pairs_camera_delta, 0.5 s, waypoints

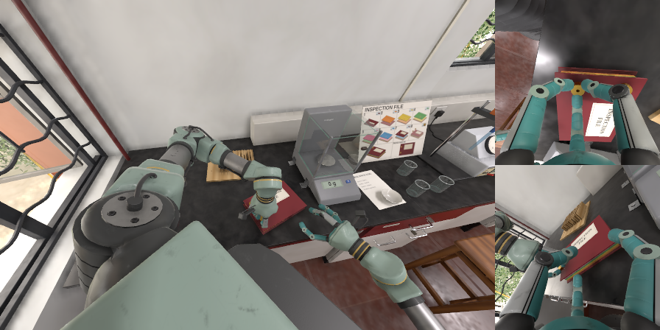R 237 172 600, -57 -46 68, 25 69 68, 69, tips 0 -8 147, 53 28 147, -51 30 147. L 58 208 643, 0 70 71, -90 -31 30, 16, tips 0 15 146, 13 -8 146, -14 -9 146. Base. Head 43 45. Camera 1527, 0 -70 -71

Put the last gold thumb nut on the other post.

R: position x=+0 y=+0 z=+0 thumb thumb_x=+0 thumb_y=+0 thumb_z=+0 index index_x=+0 index_y=+0 index_z=+0 middle middle_x=+0 middle_y=+0 middle_z=+0 | L: position x=+0 y=+1 z=+1 grip=-15 thumb thumb_x=-1 thumb_y=-13 thumb_z=-6 index index_x=-17 index_y=+7 index_z=-10 middle middle_x=+19 middle_y=+11 middle_z=-11 | base forward=+0 left=+0 turn_left=+0.0
